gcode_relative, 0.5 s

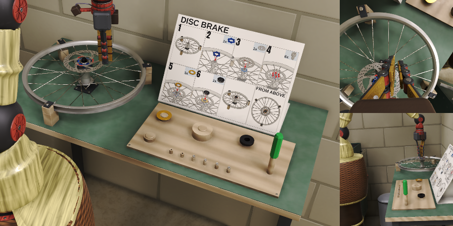R 639 -95 153, -1 -1 -100, -99 -14 1, 7. Base. Camera -619 -385 969, 78 4 -63, 9 -99 4

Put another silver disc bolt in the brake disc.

G91 G1 X48.4 Y53.8 Z-9.5 A0.1 B-0.2 C-12.1 S0.0
